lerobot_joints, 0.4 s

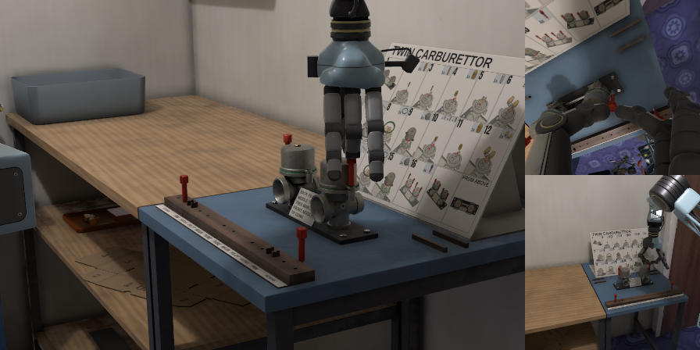R joints -40 54 -60 101 55 59 89, 738 3 936, 0 0 -100, -64 -77 -1, 7, tips 0 -16 158, 30 95 176, 0 14 161, -30 106 172. Torso joints 510. Base. Camera -172 -953 1232, 59 77 -24, 79 -62 -3
{"j1.pos": -40.0, "j2.pos": 53.8, "j3.pos": -59.5, "j4.pos": 100.8, "j5.pos": 54.5, "j6.pos": 59.2, "j7.pos": 89.2, "grip.pos": 4, "thumb_x.pos": 0.0, "thumb_y.pos": -16.1, "thumb_z.pos": 158.5, "index_x.pos": 30.3, "index_y.pos": 94.9, "index_z.pos": 176.5, "middle_x.pos": 0.0, "middle_y.pos": 13.8, "middle_z.pos": 161.0, "ring_x.pos": -30.3, "ring_y.pos": 105.6, "ring_z.pos": 171.9, "t1.pos": 510.4, "forward.pos": 0.0, "left.pos": 0.0, "turn_left.pos": 0.0}

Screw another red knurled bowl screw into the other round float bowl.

{"j1.pos": -42.3, "j2.pos": 57.3, "j3.pos": -64.4, "j4.pos": 100.8, "j5.pos": 58.9, "j6.pos": 63.0, "j7.pos": 118.1, "grip.pos": 0, "thumb_x.pos": 0.0, "thumb_y.pos": -7.9, "thumb_z.pos": 153.3, "index_x.pos": 30.3, "index_y.pos": 94.6, "index_z.pos": 176.6, "middle_x.pos": 0.0, "middle_y.pos": -1.0, "middle_z.pos": 152.9, "ring_x.pos": -30.3, "ring_y.pos": 108.5, "ring_z.pos": 169.8, "t1.pos": 509.5, "forward.pos": -0.1, "left.pos": 0.0, "turn_left.pos": 0.0}
